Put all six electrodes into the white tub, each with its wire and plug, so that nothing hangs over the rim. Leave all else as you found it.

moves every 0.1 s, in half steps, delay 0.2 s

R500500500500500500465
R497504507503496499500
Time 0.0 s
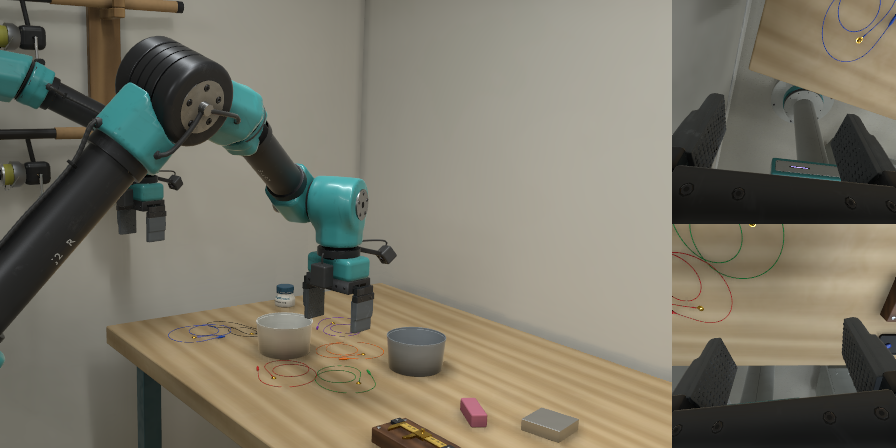C510 R501600571500600500573500431094 L399585661500600500572500431094

R494512521505490498500
R487524544508480495500
R479538567514468492500
R472548584519460490500
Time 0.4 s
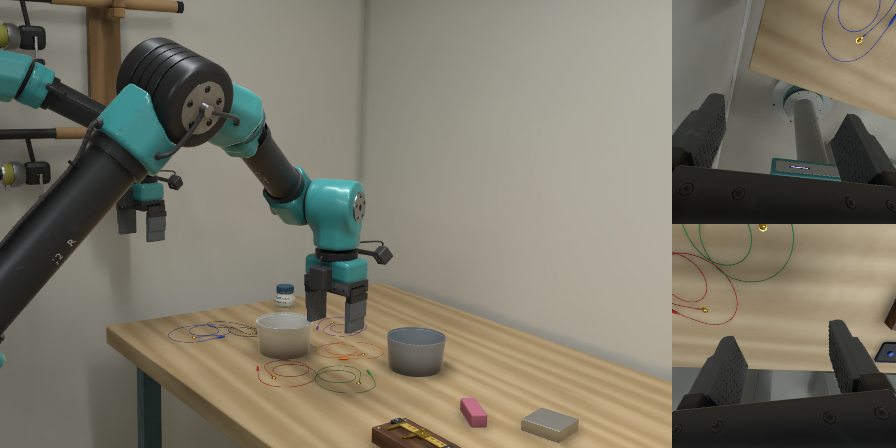C510 R500602574501600503576501435068 L399585661500600500572500431094

R470552589521458489500
R472556586519458490500
R477560572516464491500
R484560554513474494500
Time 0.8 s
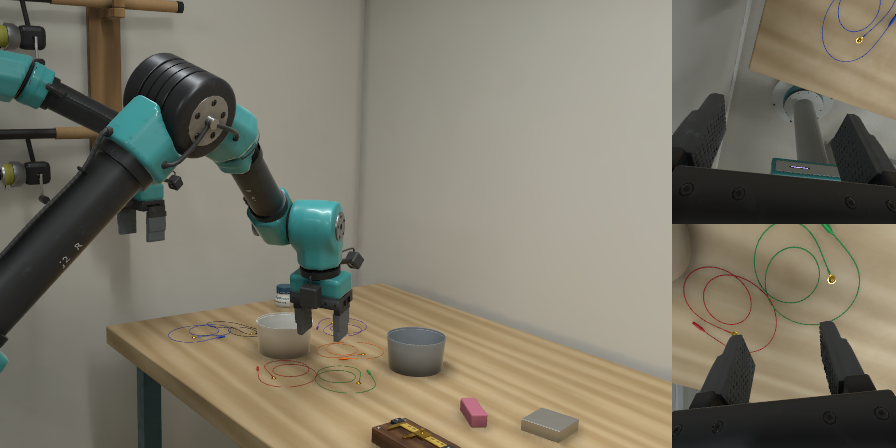C510 R494614595506598518593501464059 L399585661500600500572500431094

R491554529508488497500
R498542512503496499500
R499528504
R501514503
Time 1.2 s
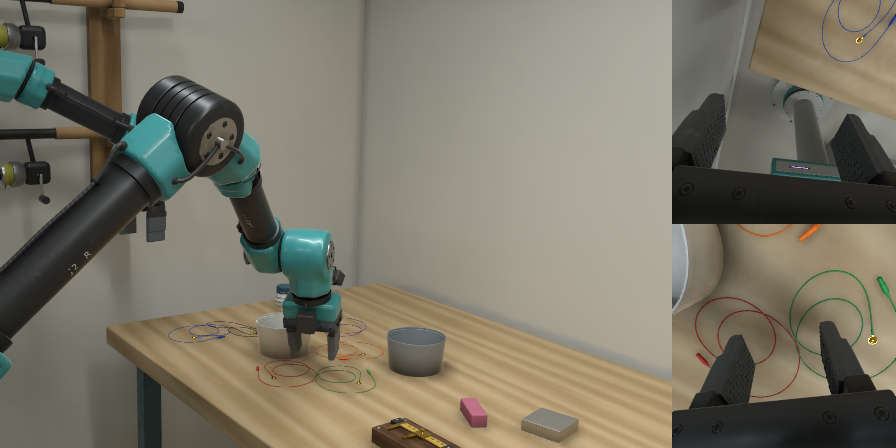C510 R491626602506597525597500476059 L399585661500600500572500431094

hold
R500502500
hold
hold
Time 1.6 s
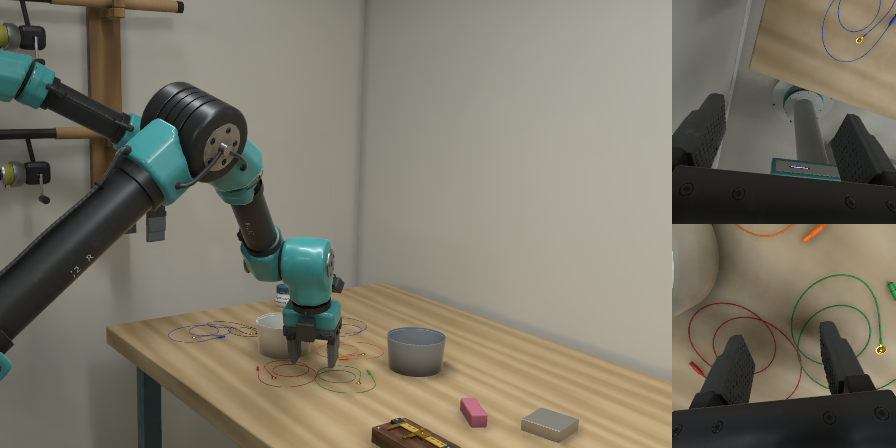C510 R491628603506597525597500476059 L399585661500600500572500431094

R500502500
R500506500
R500508500
R500508500
R500510500
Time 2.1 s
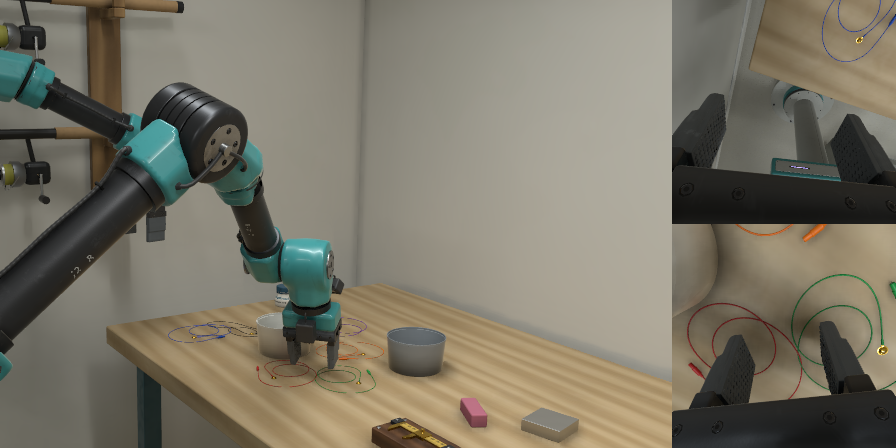C510 R491628603506597525597500476059 L399585661500600500572500431094

R500510500
R500508500
R500508500
R500510500
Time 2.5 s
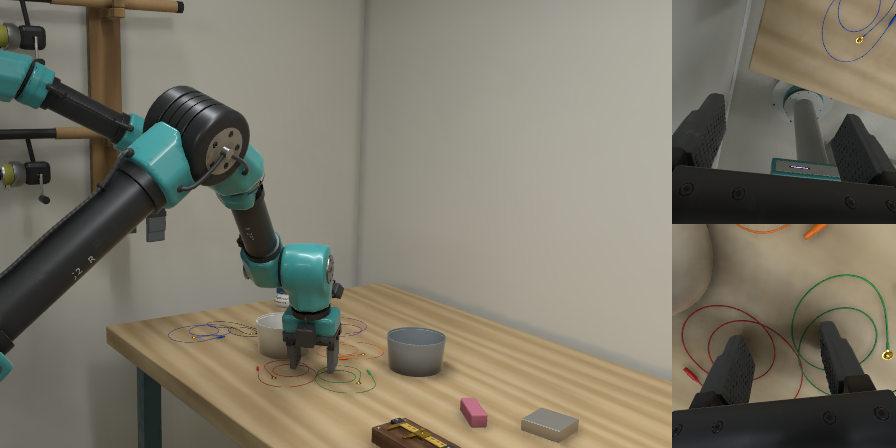C510 R491630603506597525597500476059 L399585661500600500572500431094

R500510500
R501508498
R500500500
hold
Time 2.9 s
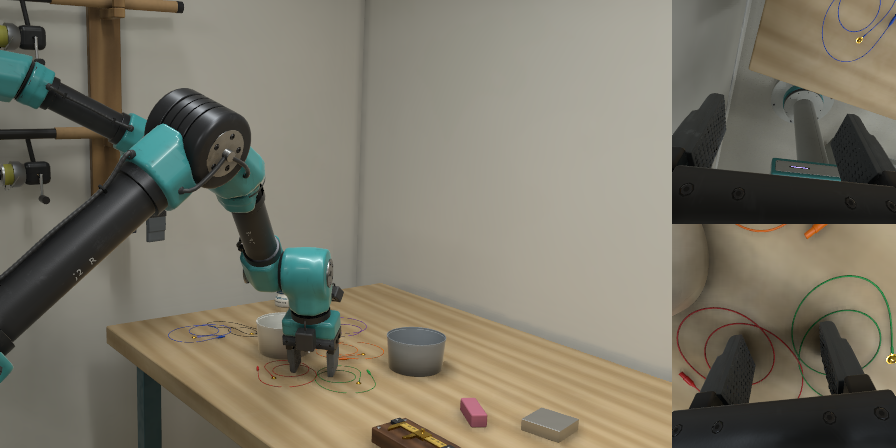C510 R491632603506597525597500476059 L399585661500600500572500431094

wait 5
R501502498500500500460
R501502498500500500460
R500502500500500500460
R499502502500500500461
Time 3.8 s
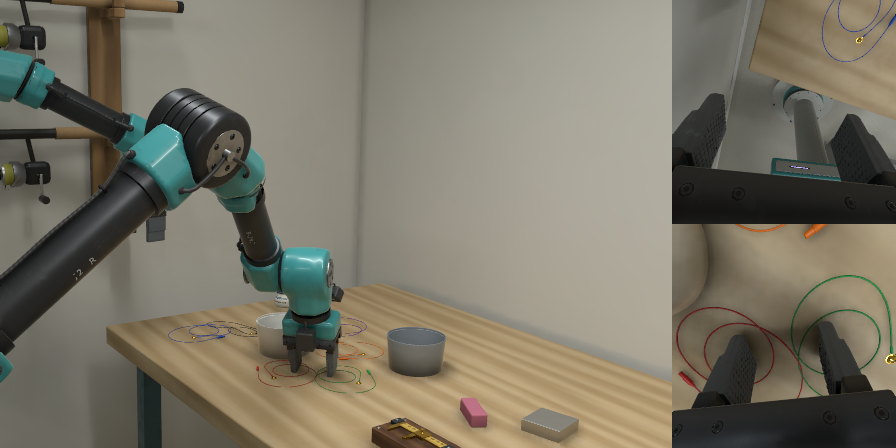C510 R491632603506597525597500476047 L399585661500600500572500431094

hold
R502502501
hold
hold
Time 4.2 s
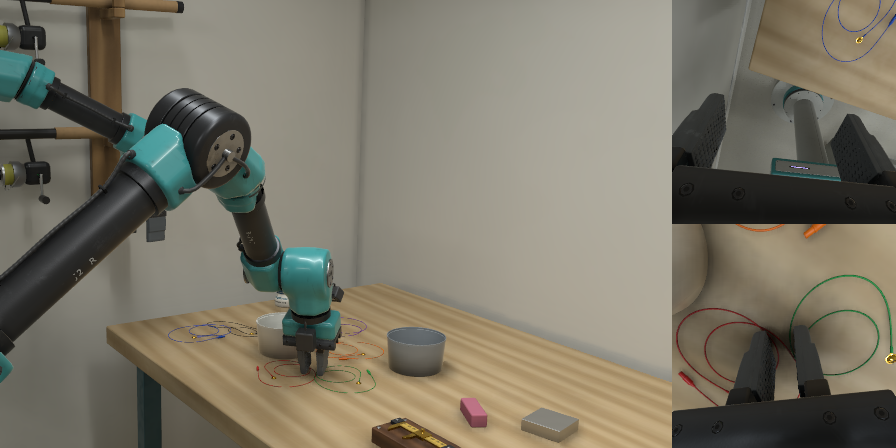C510 R491632603506597525597500476016 L399585661500600500572500431094

hold
hold
R500502500500500500497
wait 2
R500502500
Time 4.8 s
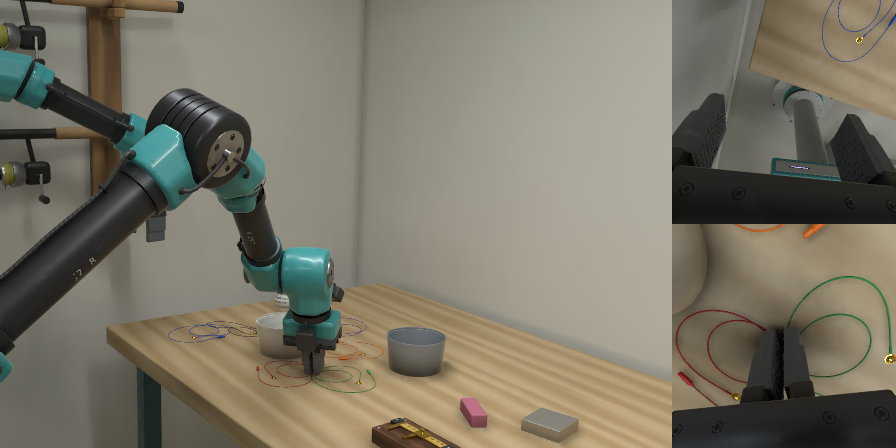C510 R491632603506597525597500476001 L399585661500600500572500431094

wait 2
R500496500
R500482500
R501460498
R499444497
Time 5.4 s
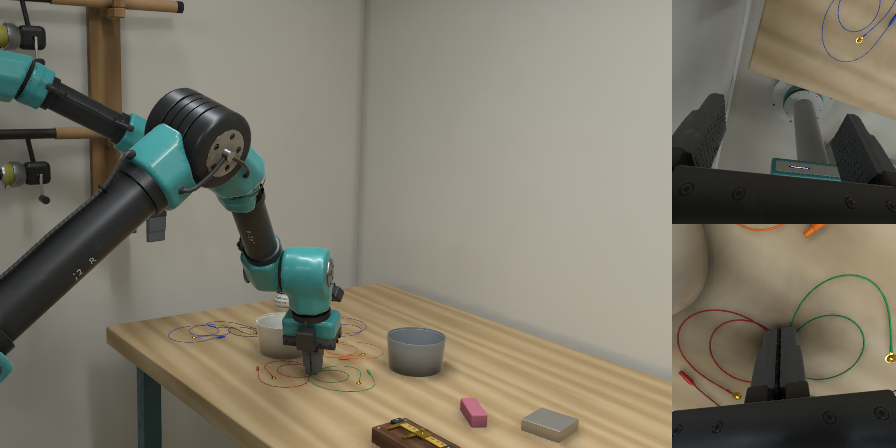C510 R491630603506597525597500476001 L399585661500600500572500431094

R499444497
R499458497
R501478498
R500492500
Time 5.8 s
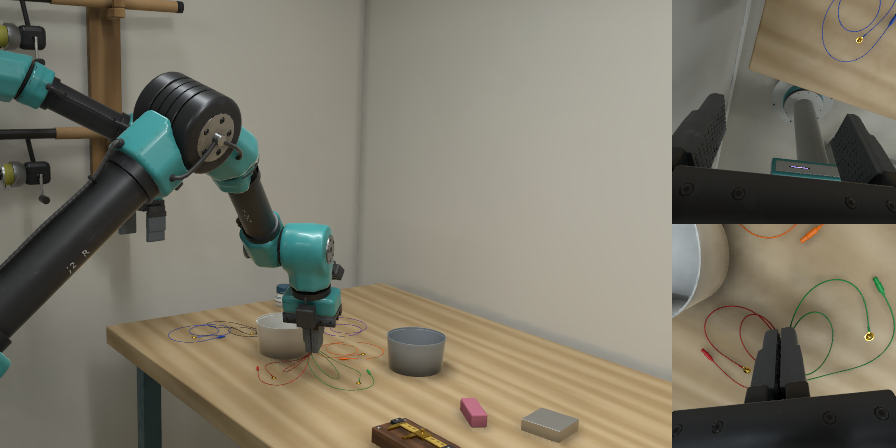C510 R491619602506597525597500476001 L399585661500600500572500431094

hold
hold
hold
R499484502
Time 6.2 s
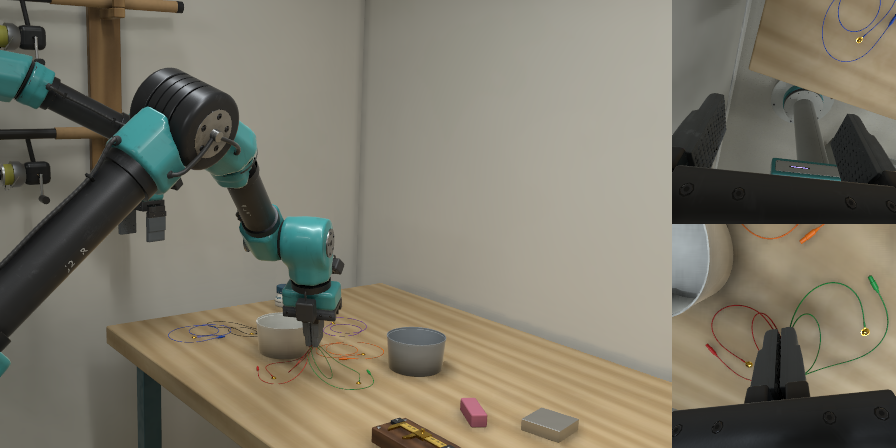C510 R491618602506597525597500476001 L399585661500600500572500431094

R499466504500502500500
R497438507502506501500
R498416510500506500500
R496398511500506500500
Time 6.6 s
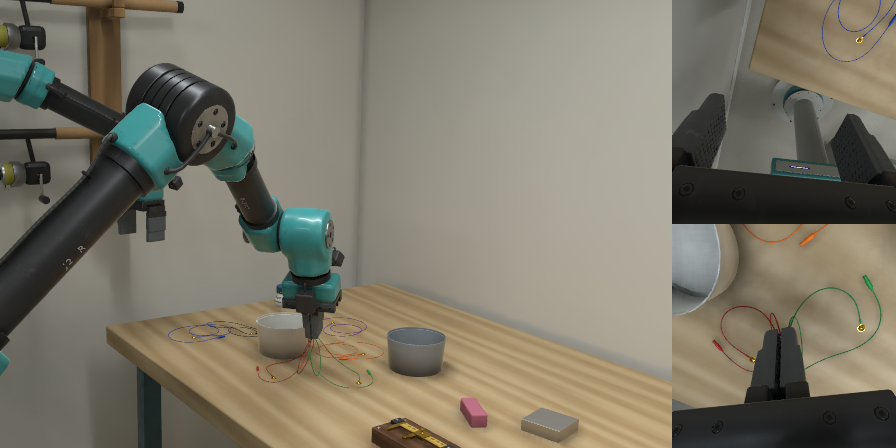C510 R491611603506597525597500474001 L399585661500600500572500431094

R495398513500508500500
R495394513501508498500
R496396511500508500500
R496394511502508501500
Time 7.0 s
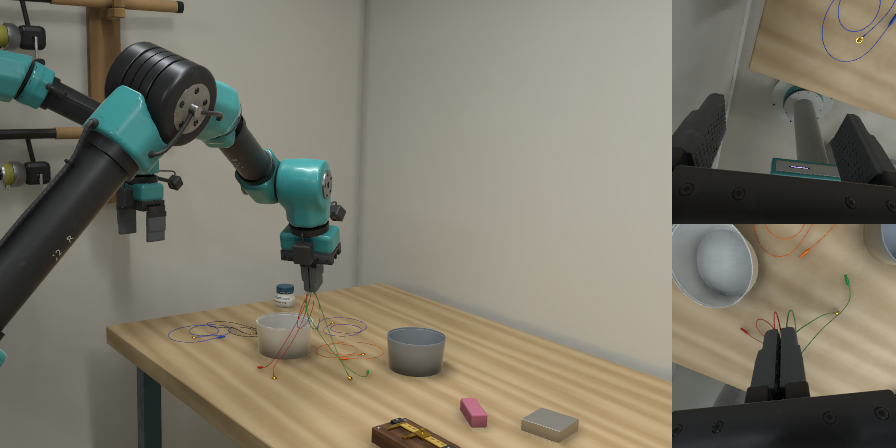C510 R490588606509597525595500469001 L399585661500600500572500431094

R496398516500508500500
R492402521500508500500
R489412528500510500500
R482434540500510500500
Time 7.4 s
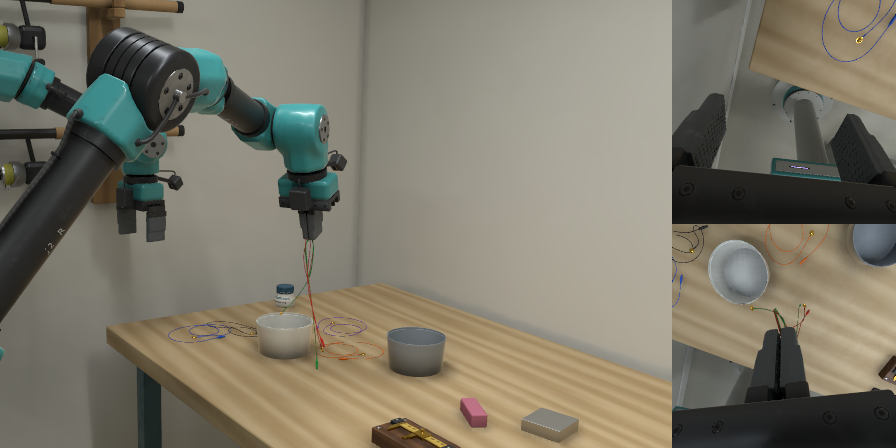C510 R489565609510596525593500463001 L399585661500600500572500431094

R478456554500510500500
R476474557501508498500
R478488554501506498500
R479494550502506501500
